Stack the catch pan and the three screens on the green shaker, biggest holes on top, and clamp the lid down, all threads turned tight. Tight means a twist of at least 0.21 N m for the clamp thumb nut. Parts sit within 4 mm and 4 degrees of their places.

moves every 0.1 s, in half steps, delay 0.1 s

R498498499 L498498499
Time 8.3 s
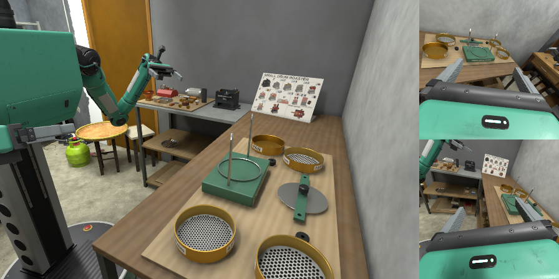C524 R418551368557513581578461451110e318606318 L458540501556523420421486440110e373601549

hold
R501500496499502498500
R507502492495506494500
R515504486492510493500e497496495
R519504478488514490500e496494491
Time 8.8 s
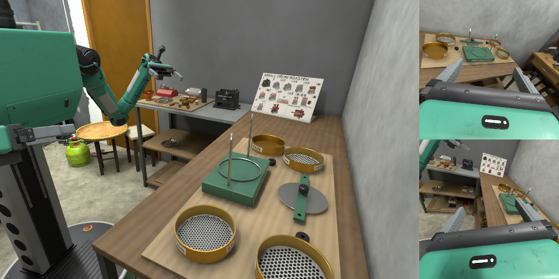C524 R419551367560514579576458449110e318606318 L458540501556523420421486440110e373601550

R525504470485516487500e494494492
R529504465482520484500e494492492
R533502458476524481500e491492489
R534500449471526477500e491492489
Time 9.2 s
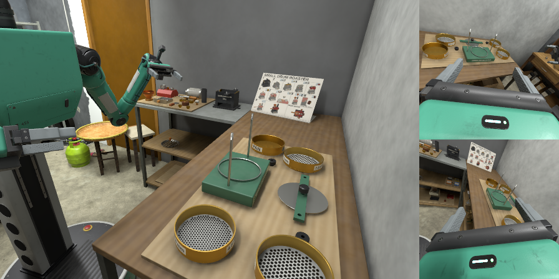C524 R426553360572516568563445446110e316604316 L458540501556523420421486440110e373601549

R536498442468528474500e491490489
R536494435462530472500e489488486
R533488428457530469500e488486484
R530482425451532467500e488486484
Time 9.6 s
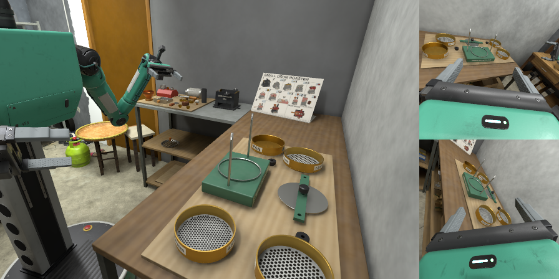C524 R434552347587515547539420453110e314602313 L458540501556523420421486440110e373601550

R524474424446532465500e487486486
R519464422440532464500e488484484
R513456427435532464500e488482484
R508448431428532462500e489482482
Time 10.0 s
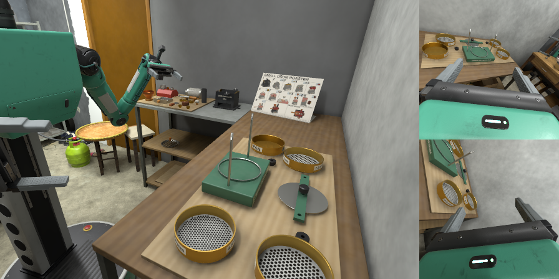C524 R440545330598504520506401487110e312598309 L458540501556523420421486440110e373601550

R499442439424530461500e488482484
R491436452419530462500e488482484
R487430465413530462500e490480483
R482430482408528465500e490480483
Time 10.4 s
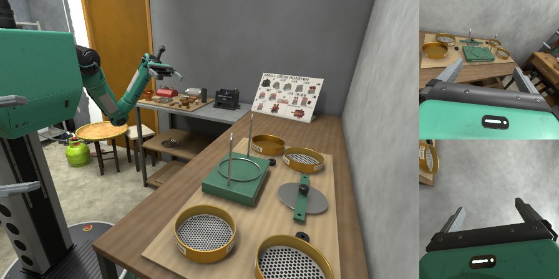C524 R439530318597477501480418554110e308592304 L458540501556523420421486440110e373601550

R478434498406524466500e490480483
R475440514402522465500e489478482
R476450531399522466500e491476481
R476464545399520468500
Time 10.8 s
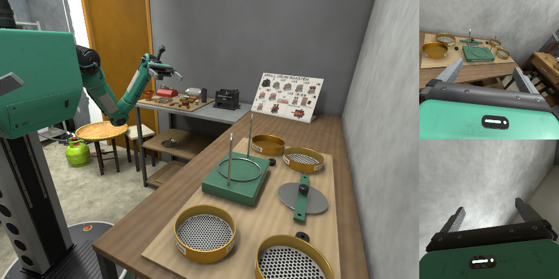C524 R435519319590457508480473594110e306588300 L458540501556523420421486440110e373601550

R477480556398516470500
R480496563395514474500
R483514566395512476500e492470479
R488532561397508476500
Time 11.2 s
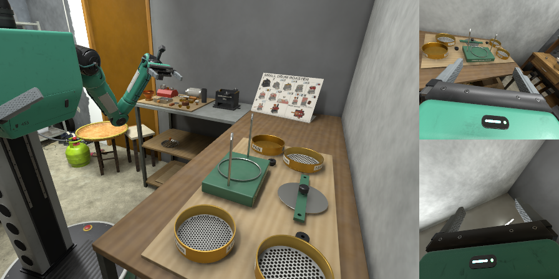C524 R431516332583454533494552585110e304582296 L458540501556523420421486440110e373601550

R492548556398506479500e497474482
R492562548397504480500e495472482
R494574536401502484500e495472482
R497580524404500487500e497472480
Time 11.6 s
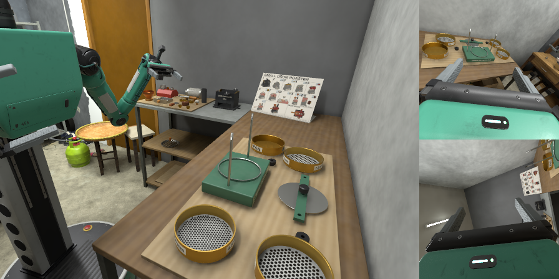C524 R429528343579478557510597524110e303577292 L458540501556523420421486440110e373601549

R497584510407500490500e499472483
R497588495410498493500e496472484
R499584483416496494500e498474485
R498578470420496497500e500474485
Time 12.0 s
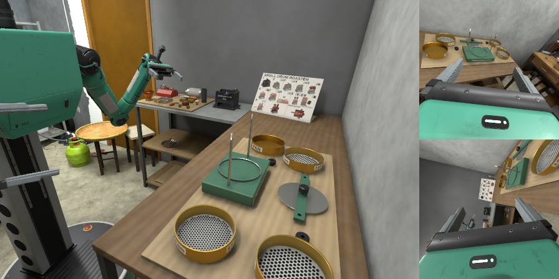C524 R429549344578518560519585451110e302570288 L458540501556523420421486440110e373601550

R497574462423496498500e500476485
R496566455429496500500e500476485
R495556453437496502500e501478488
R496546451443496504500e501478488
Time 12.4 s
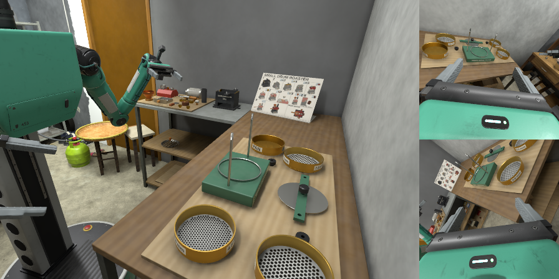C524 R429563335577544547521552417110e301567286 L458540501556523420421486440110e373601550

R495538453449498504500e503482490
R493532454455498506500e502486492
R493526458461498505500e502488494
R494518463468498503500e502488494
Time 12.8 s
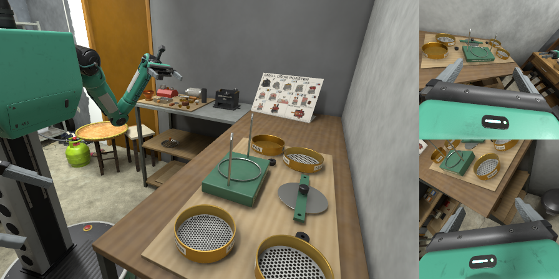C524 R428571325574560529522519404110e301563285 L458540501556523420421486440110e373601550

R494514469474498503500e501492496
R494508477480500503500e503492497
R496504486487500502500e503492497
R498502493493500502500e503496497
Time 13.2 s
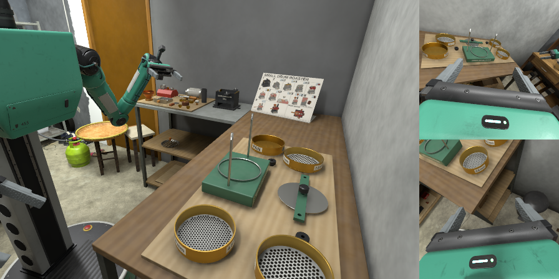C524 R428574318573566518523502403110e301561284 L458540501556523420421486440110e373601550

hold
hold
R498498501
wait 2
R495496503
hold
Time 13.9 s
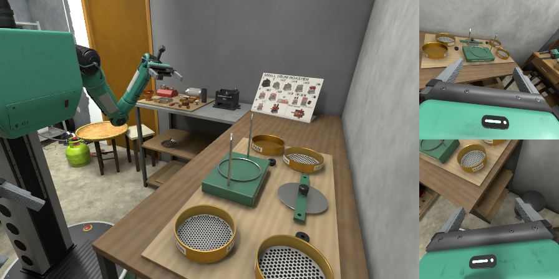C524 R428574318572567517523500403110e302561284 L458540501556523420421486440110e373601549

hold
hold
R500496500 L498496501
R498484499e500486500 L498486501e500488500
R498470501e500470500 L498470501e500472500
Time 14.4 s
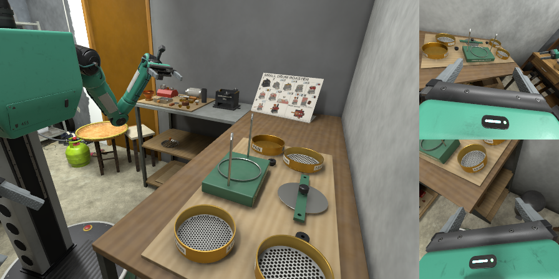C524 R428574318572567517523500403110e302561284 L458539501556523420421486440110e373601550

R498462501e500462500 L498462501e499462498
R498464501e500464500 L498464501e499464498
R498476501e500476500 L498476501e498476499
hold
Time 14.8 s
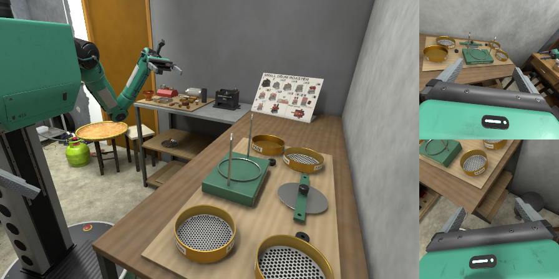C524 R427566318572567517523500403110e301553284 L458532501556523420421486440110e373593549

hold
hold
hold
hold
B501502500
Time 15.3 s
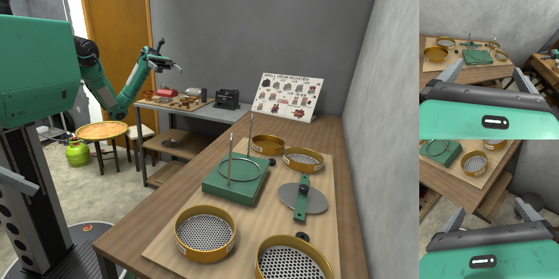C524 R427566318572567517523500403110e301553284 L458531501556523420421486440110e373593550

B506508501
B513516502
B519525503
R507498506 B525534504
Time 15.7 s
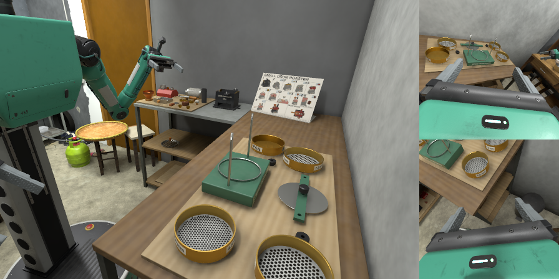C524 R430566320572567517523501403110e305553286 L460531503556523421421486440110e376593552

B531542505
B535546505
B537550506
B539552506
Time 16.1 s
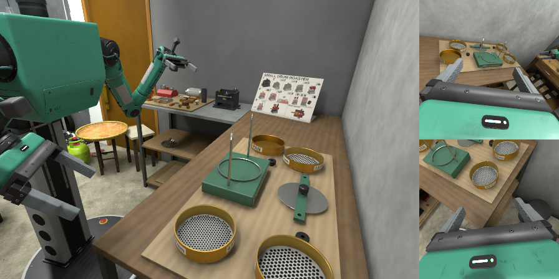C524 R453566338572567518524500403110e331552303 L480531521557523421422486439110e396593571

B539552506
B537549506
B535547506
B532543505
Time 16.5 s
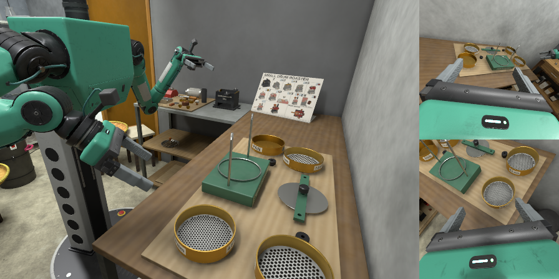C524 R477566357571567520526500404110e355553320 L501531541559523422423486438110e415593588

B527536504
B521528504
B515519503
B508510501
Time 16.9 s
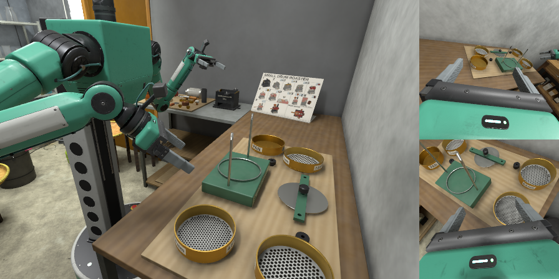C524 R492566371571567520527500404110e368553330 L514532555560523423424485437110e426593599

hold
hold
hold
hold
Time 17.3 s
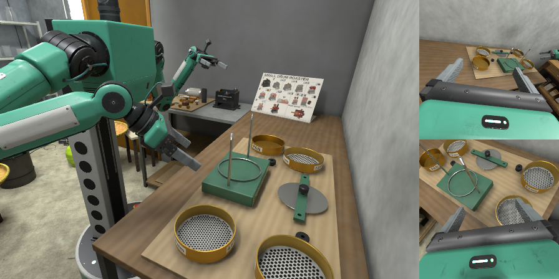C524 R493566371571567521527500404110e369553331 L514531555560523423424486437110e427593600

hold
hold
hold
hold
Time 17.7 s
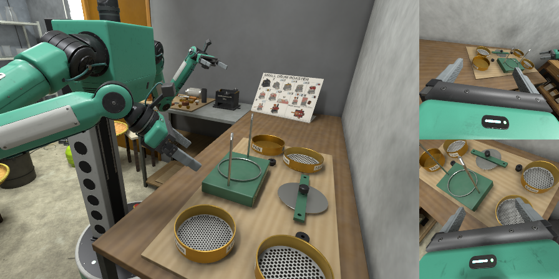C524 R494566371571567521528500404110e369552330 L515531555560523423424486437110e427593600

R502514501500500500460 L507508492500500500460
R506534502500500500460 L517520484500500500460
R509560498499506502460 L532538476502500501460
R510580495498512506460 L544554469502500501460
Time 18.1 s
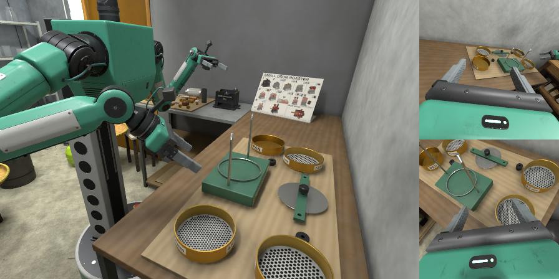C524 R494570371571567521528500404085e370553331 L517533553560523423424486437087e427594599

R507590496497520510464 L554564464504500501465
R504590499497526512500 L557572460506502502500
R504568501497520510500 L555576460507502504500
R504542501498512506500 L552576457509502505500
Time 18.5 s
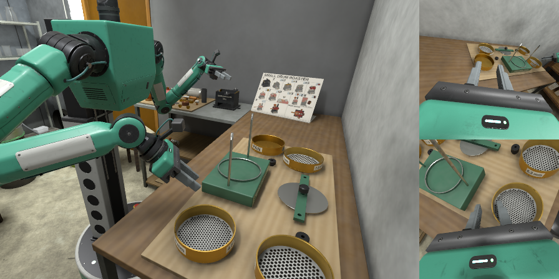C524 R497589370569572510514500401034e372563335 L528547545559525423423487437034e429597595

R502518501499506504500 L546574449511502505500
L540574441513502506500e528512477
L532568432515502506500e533512474
L525562422517504507500e538510478
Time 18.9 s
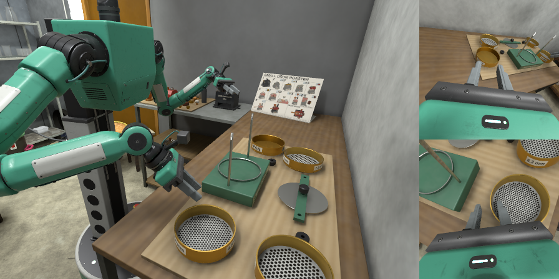C524 R498594371567574505508500400034e374568337 L539564534556534424423488438034e434599591

L516554415517504507500e546508478
L512546410519504508500e552508471
L508538407520504510500e562506466
L509532405522506511500e571504458
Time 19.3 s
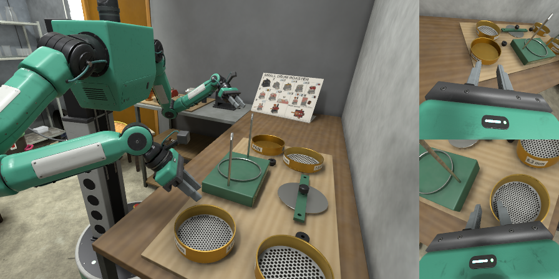C524 R498594371567574505508500400034e374568337 L544576515552546428421492439034e444601585

R498500501 L511530405524506509500e577502450
L516528409522506509500e578500441
L522532411522506509500
L527534414521504508500
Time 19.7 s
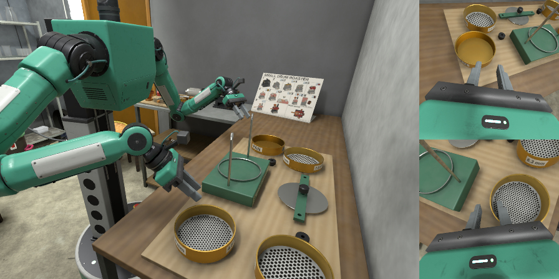C524 R497595371567574505508500400034e374568337 L548585492544563436419497442034e464601571

L531538424517504507500
L531540436513504506500
L523534457510502503500
L515524477506502502500
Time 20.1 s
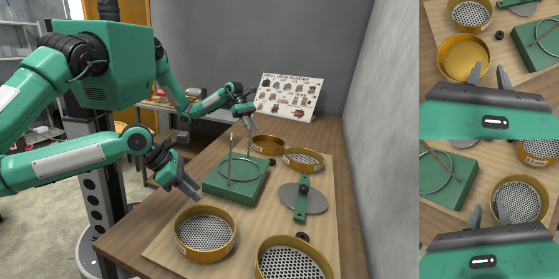C524 R498595370567574505508500400034e374568337 L554592477539572443417500444034e473600562

L506512493
hold
hold
hold
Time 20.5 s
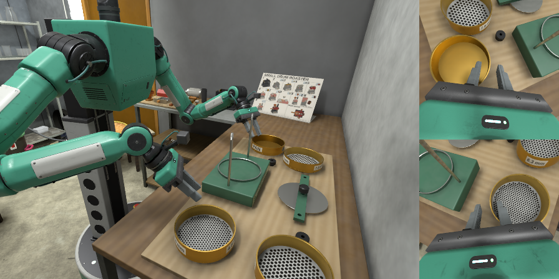C524 R497595371567574505508500400034e374568337 L556596473538574444417501444034e475599559

hold
hold
L497496503
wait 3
L500506500
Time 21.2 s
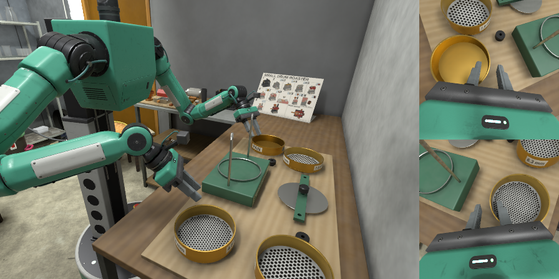C524 R497595370567574505508500400034e374568337 L556596474538574444417501444034e475599559

L501516496
L503528490e492508485
L504536487500498500500
L506540487
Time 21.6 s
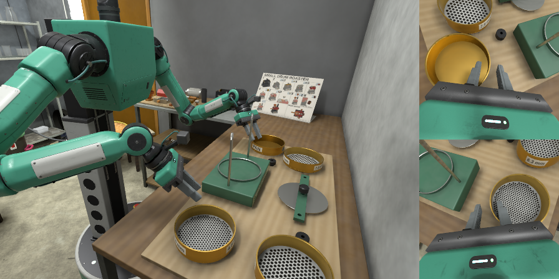C524 R497595371567574505508500400034e374568337 L557600472538574444417500444034e474600558

L508540488
L507530492
R499498502 L504518495
L501508498
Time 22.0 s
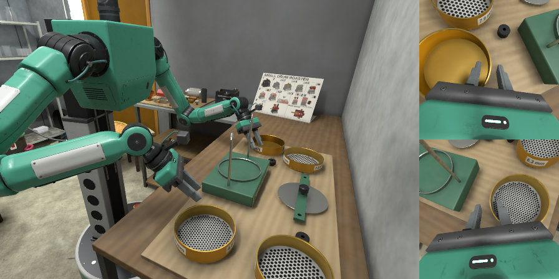C524 R497595370567574505508500400034e374568337 L559608469538574445417500444034e472602556

hold
hold
hold
L499498504500500500466
hold
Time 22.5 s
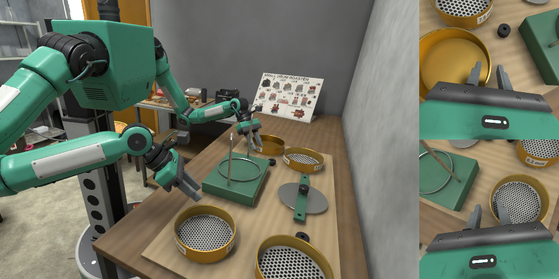C524 R498595370567574505508500400034e374568337 L559609469538574445417500444034e472602555

L499498502
hold
hold
L499498502500500500500
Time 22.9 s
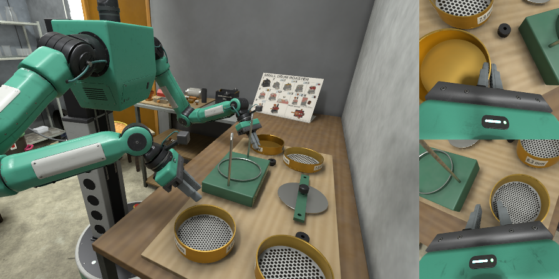C524 R498595370567574505508500400034e374568337 L559609469538574445417500444005e472602556

L496490501
L491478502
L475462499
L451452496501502498500
L428450491501504498500e482508499
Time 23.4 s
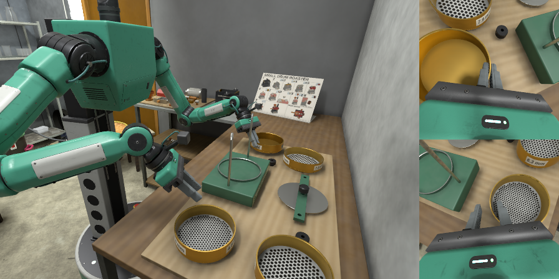C524 R498595370567574505508500400034e374568337 L555604468537574445417500444005e472602556

L412452487501506498500e476512497
L404460478500508500500e474512495
L404468472500510500500e476512491
L404474464501512498500
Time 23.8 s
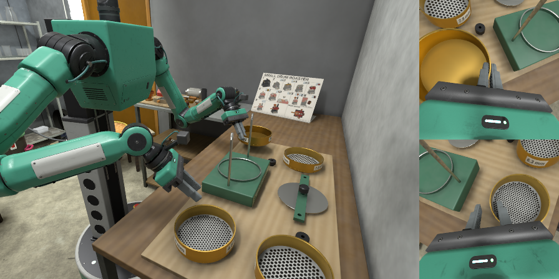C524 R497595370567574505508500400034e374568337 L539595465536574443415500447005e467604555

L404476457501512498500
L407478454500512500500
L411478449500512500500
L415478440501512498500e487510450
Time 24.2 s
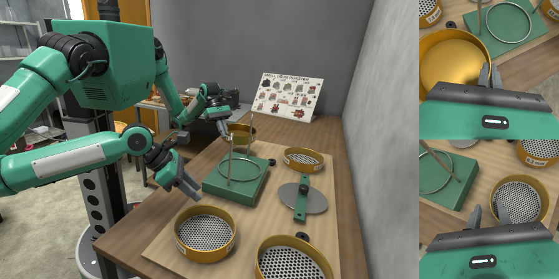C524 R498595370567574505508500400034e374568337 L516590455530575441411500455005e462607549

L422480433501514498500e495506444
L433480424500514500500e528492454
L445482417498512499500e558478459
L466484411499512498500e563472450
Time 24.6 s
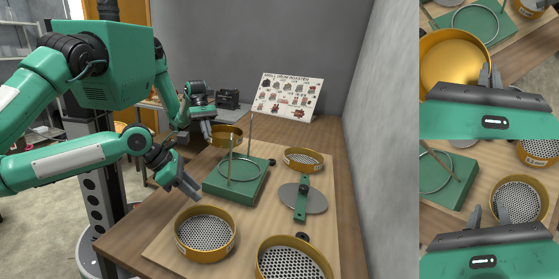C524 R497595370567574505508500400034e374568337 L502587441525575438407500462005e464607540

L488486405501512498500e569464441
L515490406501510498500e571458444
L544498415499508498500e559460448
L561508434498508499500e539470459
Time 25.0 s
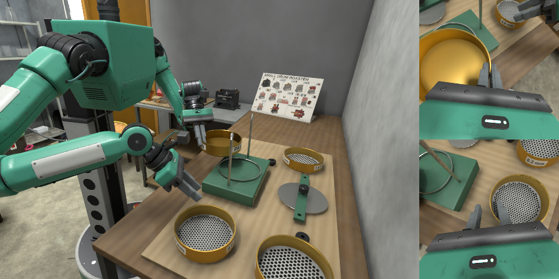C524 R498595370567574505508500400034e374568337 L500585418520575436404501471005e480598526

L568520451498506499500e527478472
L556528473499504498500e516486488
L534528489
L517520499501500498500
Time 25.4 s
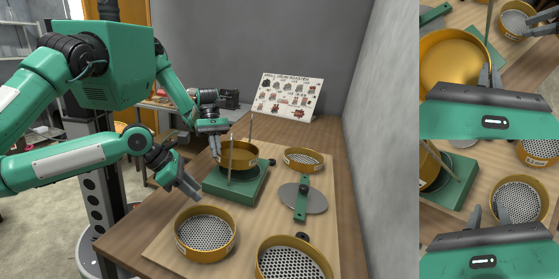C524 R498595370567574505508500400034e374568337 L511589408517574435403500475005e484595523

hold
hold
hold
R501504502 L501504502499500496500
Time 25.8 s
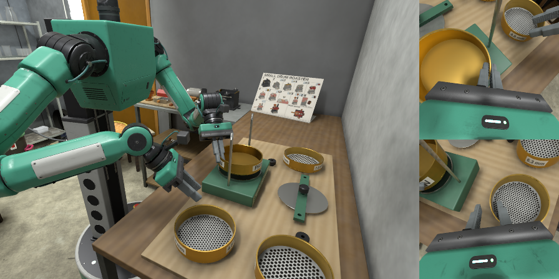C524 R498595370567574505508500400034e374568337 L513592408517575435403500476005e484595523

R506514502 L502512501
R510526501 L499514502499500498500
R514536502 L499512502
R515542504 L499512504
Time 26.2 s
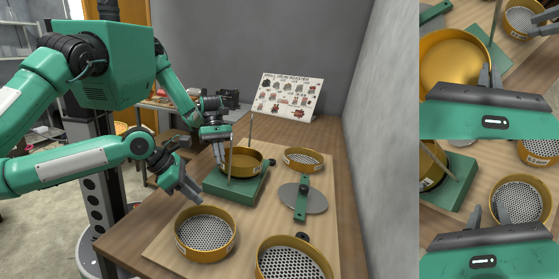C524 R499598370567574505508500400034e375570339 L514595407518574435403502476005e483596524

R515540504 L499510504
R512530503 L499508504
R508520502 L499506502
R503508503 L499502504
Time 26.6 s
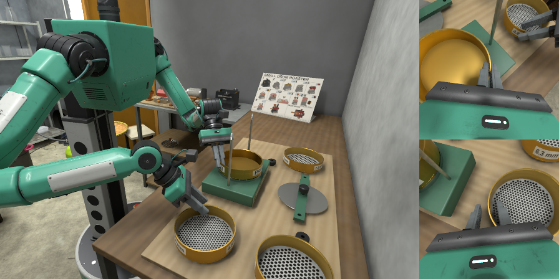C524 R503607370567574505508500400034e377575342 L514597408518574435403502476005e482596525

hold
L499500502
hold
hold
hold
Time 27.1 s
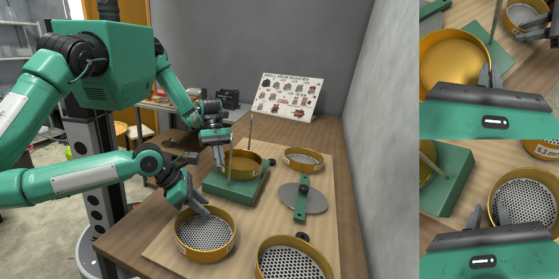C524 R503608371567574505508500400034e377576343 L514597408518574435403501475005e482596525

L499496502
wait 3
R498498501500500500466 L498498501500500500529
hold
hold
L499498504
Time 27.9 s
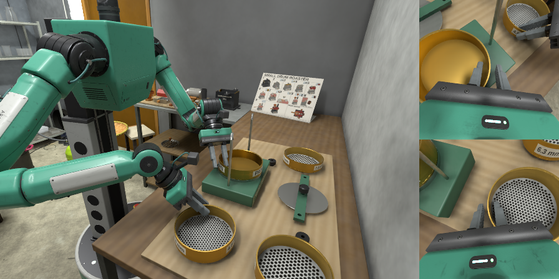C524 R503608370567574506508500400011e377576342 L514597407517574435403501475034e482596525

R499498504
hold
R499492502 L499494504
R501476502 L497484512
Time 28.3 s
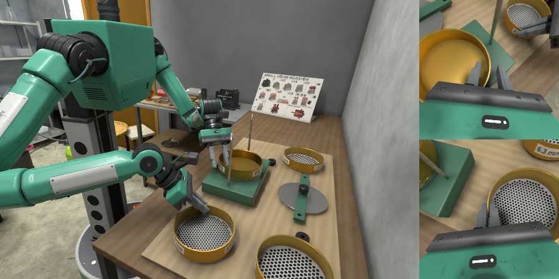C524 R503608370567574506508500400004e377576343 L514597408517574435403501476034e482596525

R510454503 L497468524
R520428502498498499500 L500452542498498499500
R534410504498496499500 L507444560498496499500
R550404508498492499500 L519446578500494500500
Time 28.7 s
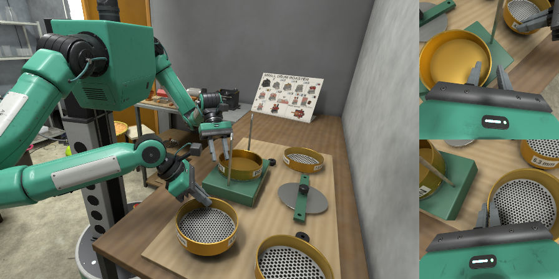C524 R506599371567574506508501400004e381574340 L514591412518574435403502475034e484595528

R561406514499490498500 L529456588500494500500e513494554
R567410520499490498500 L540468591500492500500e507496560
R569416528498490499500 L549480589498490499500e505496562
R572420540498488499500 L560488586498488499500
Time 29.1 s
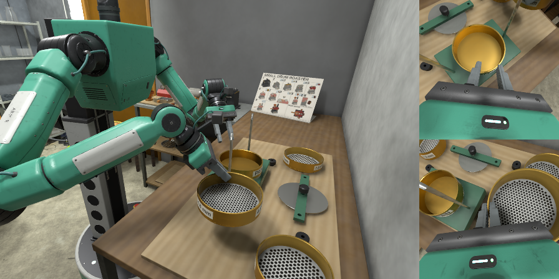C524 R518580373566574511515501401004e400572336 L520582430521573436405502470034e487594539

R570428552499486498500 L570494575498488501500
R569434562497486497500 L582500563499488502500
R562444574497486497500 L588506549500486500500
R551456588499484498500 L595508530498486499500
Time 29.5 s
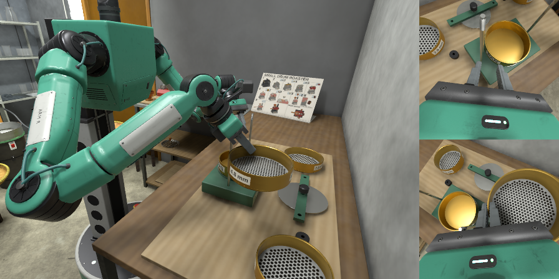C524 R534565383565574516524500403004e426571339 L536581446527573437408501462034e489592552

R535470600499484498500 L600512515498486499500e518486489
R519486608499486498500 L600518500498486499500e520486473
R499504610498486499500 L598520487499488498500e525484464
R477520606500486500500 L594524477499488498500
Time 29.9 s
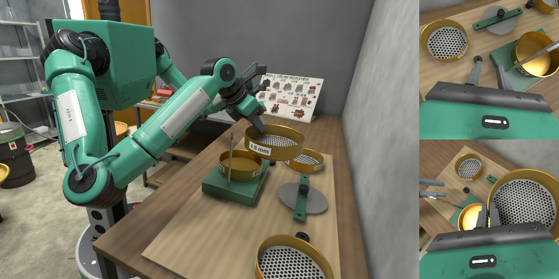C524 R543559407563574524537499407004e447573351 L560585450533572439413500451034e494588549

R462534595501488498500 L588528471499488498500
R447548582499488498500 L577530466498492499500
R438558569498490499500 L564530467500494500500
R438566549500492500500 L538526476501496498500
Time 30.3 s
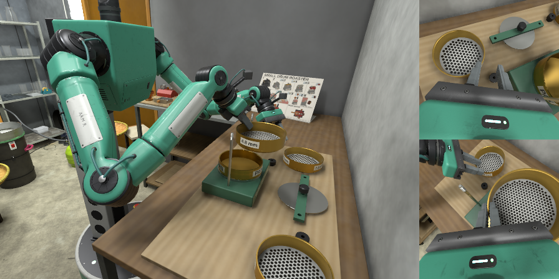C524 R536567425561574529544499410004e446578356 L577590444537572441416499446034e499584541

R447564530500492500500 L517520484
R464550515e458526502 L504508493
R481530507498498499500 L499500498
R493512504
